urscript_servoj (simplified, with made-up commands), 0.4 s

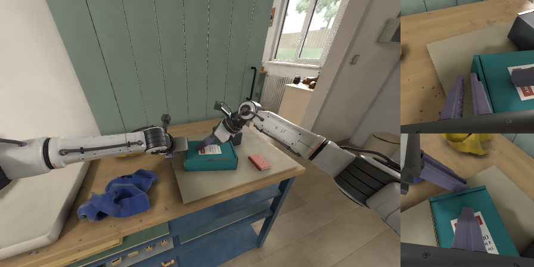R joints 77 24 -66 65 -88 63 -30, 660 -30 92, 30 62 -73, 90 -43 0, 0. L joints 92 25 -101 88 48 -54 -99, 679 56 63, 72 -17 -67, -7 -98 17, 14. Torso joints 258. Base. Camera 160 -5 452, 86 -5 -51, -6 -100 0
right: servoj([1.3496, 0.4181, -1.1519, 1.1348, -1.5372, 1.1082, -0.5318])
right: rq_move(255)
left: servoj([1.6077, 0.4315, -1.7642, 1.5292, 0.8458, -0.9359, -1.7246])
left: rq_move(227)
set_torso([0.258])
set_base([0.000, 0.000, 0.0000])

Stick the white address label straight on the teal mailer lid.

right: servoj([1.3639, 0.4241, -1.1475, 1.1416, -1.5318, 1.1222, -0.5244])
right: rq_move(175)
left: servoj([1.6296, 0.4581, -1.7776, 1.5443, 0.8719, -0.9111, -1.7509])
set_torso([0.260])
